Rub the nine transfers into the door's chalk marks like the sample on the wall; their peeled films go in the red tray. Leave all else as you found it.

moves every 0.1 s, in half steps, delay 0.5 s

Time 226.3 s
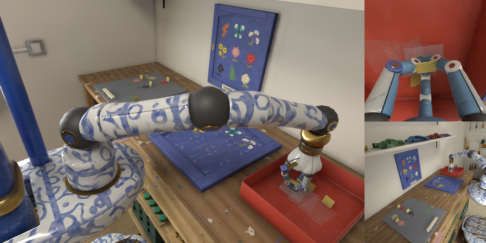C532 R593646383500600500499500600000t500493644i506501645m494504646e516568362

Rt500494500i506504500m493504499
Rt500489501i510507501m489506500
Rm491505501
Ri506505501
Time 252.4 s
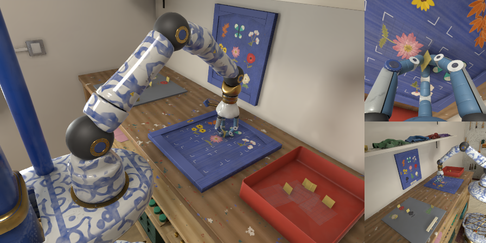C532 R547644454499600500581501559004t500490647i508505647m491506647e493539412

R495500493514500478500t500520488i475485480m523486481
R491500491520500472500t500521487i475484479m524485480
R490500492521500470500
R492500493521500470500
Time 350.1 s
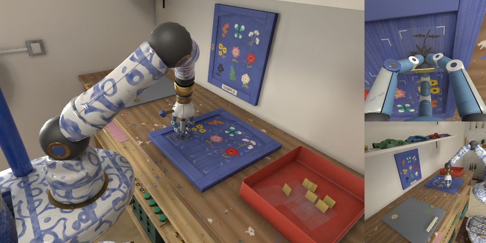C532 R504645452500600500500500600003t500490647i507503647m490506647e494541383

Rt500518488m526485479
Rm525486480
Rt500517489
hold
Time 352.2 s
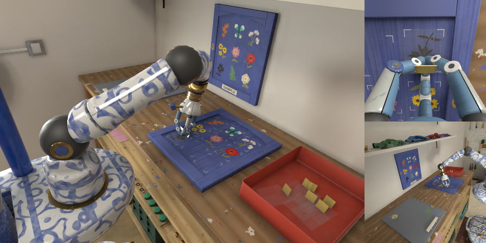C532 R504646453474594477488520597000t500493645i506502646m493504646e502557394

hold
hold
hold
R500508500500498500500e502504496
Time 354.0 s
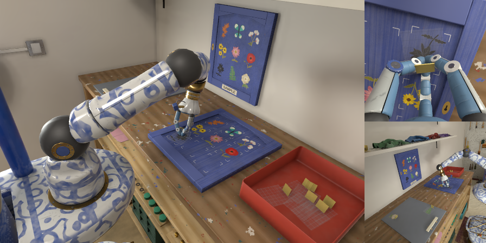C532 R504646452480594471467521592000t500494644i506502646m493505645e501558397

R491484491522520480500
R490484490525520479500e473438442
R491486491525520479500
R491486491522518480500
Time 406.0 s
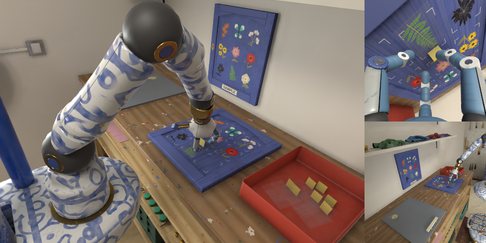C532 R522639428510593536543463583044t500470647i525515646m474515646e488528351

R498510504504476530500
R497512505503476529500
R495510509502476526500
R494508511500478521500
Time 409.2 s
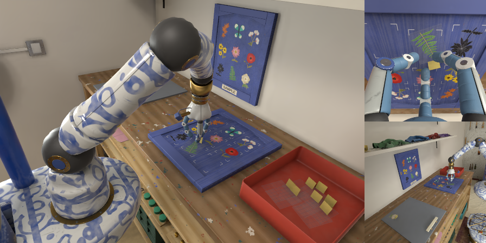C532 R517634433500600500489500599026t500480647i519511646m482511646e496535363

R494512499495508504500e493494512
R490522501493514505500e488492530
R487530502491520509500e482490545
R487532502489526508500e475488555
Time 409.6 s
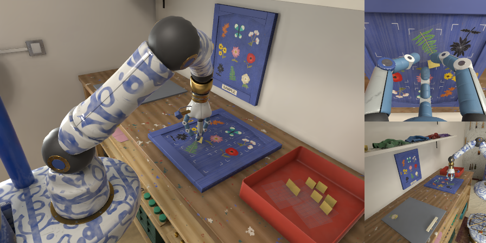C532 R517634433500600500489500599023t500480646i517510646m483510646e496535363

R491530504490534506500e468486562
R495522509489538503500e460484565
R504512514493542501500e454482564
R512500520498542495500e448480558
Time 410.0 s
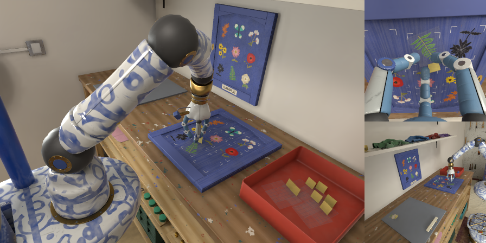C532 R515637433496600496498504600023t500480646i517510646m483510646e495534369

R519488524500542491500e444480549
R523478529504538489500e444482540
R525472530508534489500e449482531
R522470526510528490500e456482522
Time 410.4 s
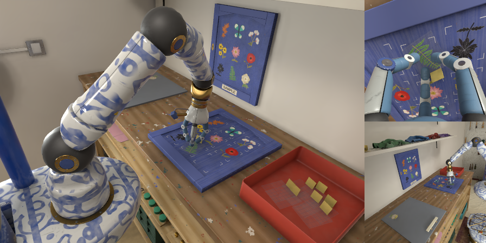C532 R515641435491599491528511595023t500480646i517510646m483510646e488532383

R517476519507520492500e467486514
R511486513505512496500e478492506
Re488494500
R500502500501500498500
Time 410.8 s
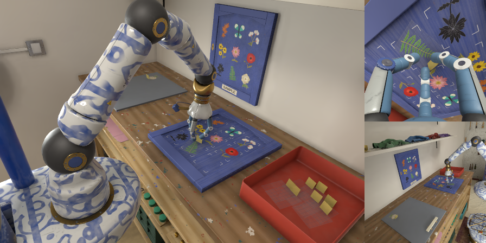C532 R519637440496600496551505586023t500480646i517510646m483510646e478529392

hold
hold
R506522501
R512542502
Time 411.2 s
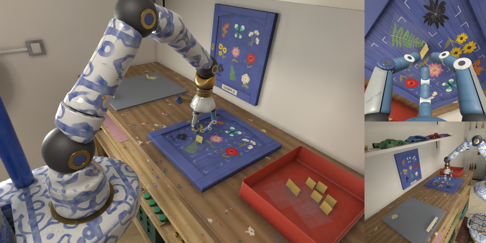C532 R522633443499600500559500580023t500480646i517510646m483510646e474528395

R510546503
R503538499
R499532497
R497532496
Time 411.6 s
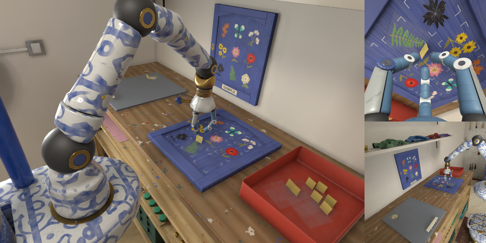C532 R522634443500600500559500581023t500480646i517510646m483510646e474528395

R498520499
hold
hold
R499500497t500503500i498499500m502499500
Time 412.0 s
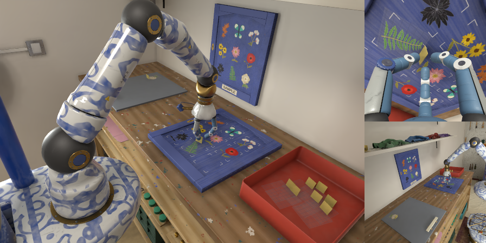C532 R523642443500600500559500581023t500480646i517510646m483510646e477532398

R498500495500502500500t500505500i496498500m504498500
hold
Rt500505500i496498500m504498500
Rt500505500i496498500m504498500
Rt500505500i496498500m504497500
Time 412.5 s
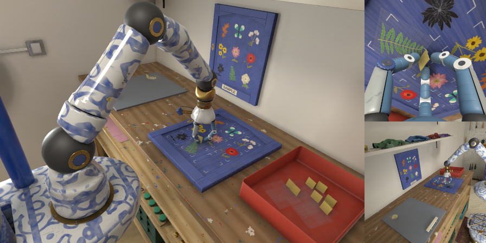C532 R523645443500600500559500581023t500480647i517510646m483510646e478532398

Rt500505500i496497500m504497500
Rt500505500i496497500m504497500
Rt500500499i496497500m505497500
Rt500499500i495497500m500500499
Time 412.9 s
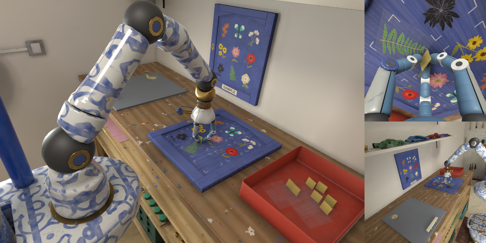C532 R523644443500600500560500580013t500486647i513508647m487508647e478532398

R501502498500502500500t500502499i498498499m502498499
R507502492500514500500t500509497i492495495m508495495
R512502486500528500500t500516492i484490488m517490489
R516502484500534500500t500522487i476486480m525485481
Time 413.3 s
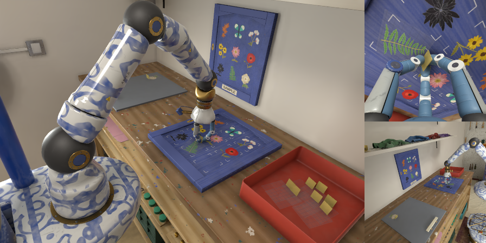C532 R523644443500600500560500580004t500491647i509506647m491505647e478532398

R516502484501534498500t500522486i476485479m524485479
R510502485508526490500t500521487m524485480
R502502488515518481500
R497500489521508475500
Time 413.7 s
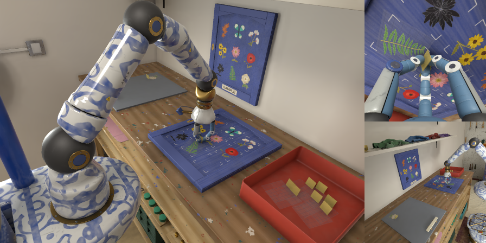C532 R523644442500600500565500576000t500491647i506505647m493505646e478532398

R493500492521502470500
R492500493522500469500
R492500493521500470500
R493498492521500470500
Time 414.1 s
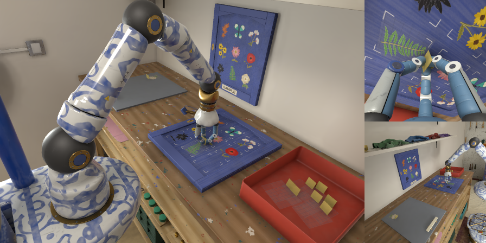C532 R526644439505600503579494561000t500493646i505504646m495505646e475529396

R490498492521500470500
R488500493523500471500
R490500492523500471500
R491500491521502470500
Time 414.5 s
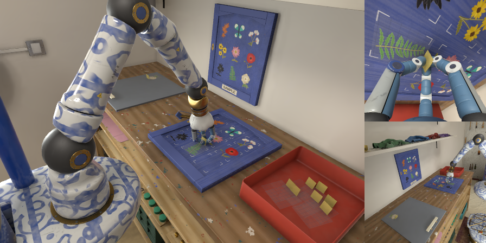C532 R525644437525595518577469556000t500494646i506505646m495506646e468524392

R490500492518502471500
R496502495512500482500t500519488
R499504497505500491500
hold
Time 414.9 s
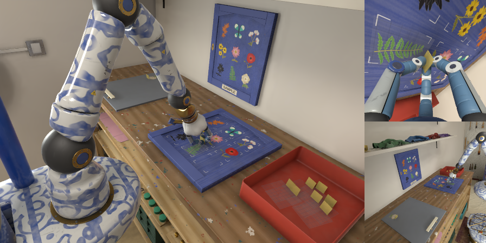C532 R524643436543584532568446550000t500494646i506505646m495506646e463521392

hold
hold
Rt500510494i487491491m512491491
Rt500500501i499500500m501500500
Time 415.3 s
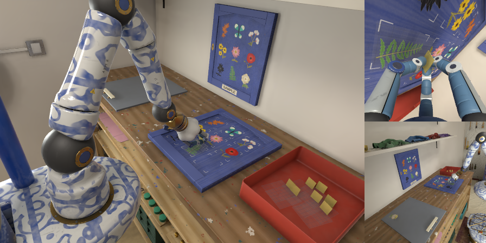C532 R523641436556572541559431542000t500494646i506506646m495506646e462522395

Rt500499500i501500500m499500500
Rt500498500i501500500m499500500
Rt500498499i501500499m499500499
Rt500498499i502500499m498500499
Rt500495500i504500499m496500499
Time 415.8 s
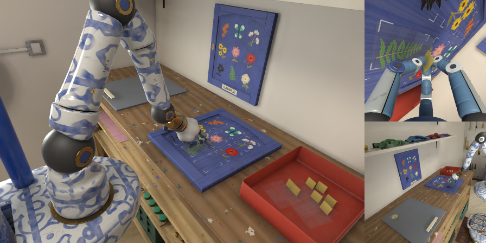C532 R522641436556572541558431542000t500494646i506506646m495507646e462522395

Rt500494501i504500500m495500500
Rm496499501
Rm497499501
Rt500497501i501499500m498499501
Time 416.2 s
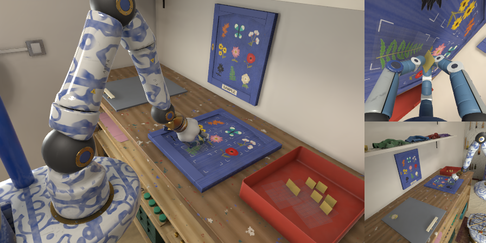C532 R523642435556572541558431542004t500491646i508508647m493508646e462523395

Rm498499500
Rm499499500
Rt500498501
Rm501500500
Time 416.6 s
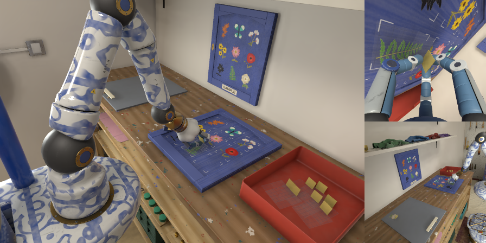C532 R523642436556572541558430542012t500486646i512508647m488508646e462522395

Rt500492501i506502500m496503500
R503500499t500484501i513505500m491506500
R505498496498498504500t500479500i518508499m488507499
R504496489496496507500t500481500i516507499
R502496483492492511500t500486500i511506499
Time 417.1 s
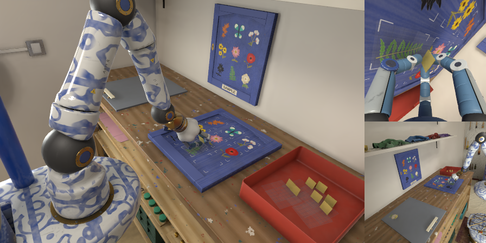C532 R523642436556572541558430542014t500485646i512508647m486507647e462522395

R501496482490484515500i500501500
R500496484488480514500t500505499i488495498m509494497
R501498485488478514500t500523493i472485489m525485488
R500498488488476514500t500536485i462478476m536479475
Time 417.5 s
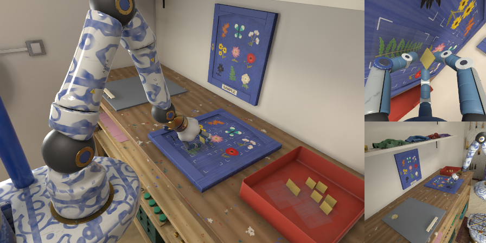C532 R523641435555573541559432544040t500470646i526514646m478513647e462521392

R501498489486476513500t500530485i468482477m529483477
R501498489484474512500t500486507i518511510m479513510
R499498493484474512500m478515512
R501498494486472513500i519513510
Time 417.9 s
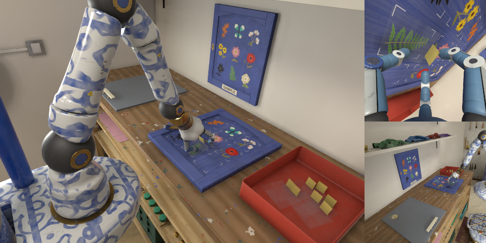C532 R523640431543581540559441555042t500466646i525514645m479512645e465519383

R497502496493470517500t500494501e568536405
R498504499499474518500
R499502502502484513500
Rt500498500
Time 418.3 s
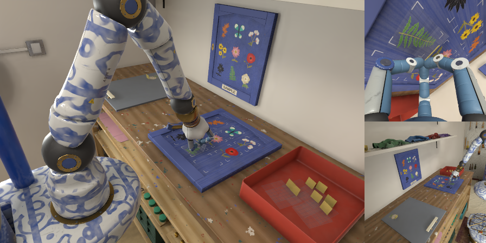C532 R523639428529589536553454571010t500483642i511505640m491504639e475520367

hold
Rt500499501
R500504500501496503500
R498506499500486509500
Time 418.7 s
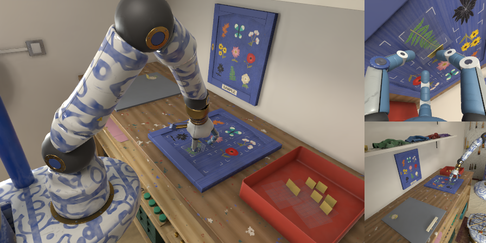C532 R522639427512593536543463582042t500472646i526515647m475514646e487527352

R497508501499478518500
R497508501502474526500
R498508504505474528500
R498510504504474530500
